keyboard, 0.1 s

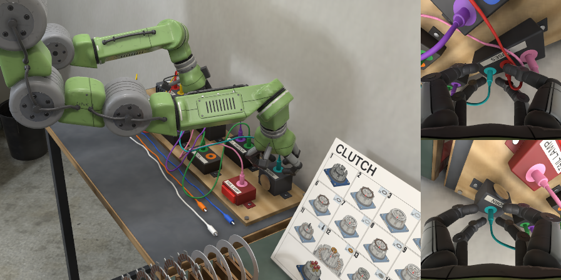R 169 818 1224, 14 91 38, -93 0 36, 36, tips 18 -26 131, 18 26 130, -18 16 146, -18 -16 147. L 2 820 1494, 40 91 -3, 6 1 100, 36, tips 18 26 131, 18 -26 130, -18 -16 146, -18 16 147. Base. Camera 904, 0 52 85, 100 -1 0

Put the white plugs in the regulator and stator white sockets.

R> a1 r6 s1 L> a1 r7 s1
